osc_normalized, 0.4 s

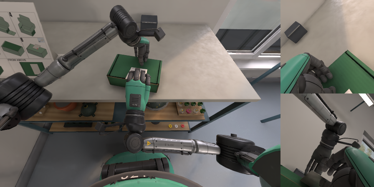R 432 -21 896, 91 -16 -38, 37 -7 92, 15, tips 15 33 124, 21 63 126, 4 63 126, -12 63 122, -27 65 110. L 559 -70 867, -8 -5 -100, -88 47 5, 16, tips 15 -31 125, 21 -62 126, 4 -62 125, -12 -63 122, -27 -65 109. Base. Head -6 46. Camera 165 -8 1206, 53 -7 -84, -10 -99 2

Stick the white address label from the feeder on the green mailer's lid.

[0.000, 0.000, 0.000, 0.000, 0.000, 0.000, 0.67, 0.001, -0.006, 0.007, 0.000, 0.000, 0.000, 0.000, 0.000, 0.000, 0.000, 0.000, 0.000, 0.000, 0.000, 0.000, 0.000, 0.000, 0.000, 0.000, 0.000, 0.000, 0.55, 0.000, 0.000, 0.000, 0.000, 0.000, 0.000, 0.000, 0.000, 0.000, 0.000, 0.000, 0.000, 0.000, 0.000, 0.000, 0.000, 0.000, 0.000, 0.000, 0.000]
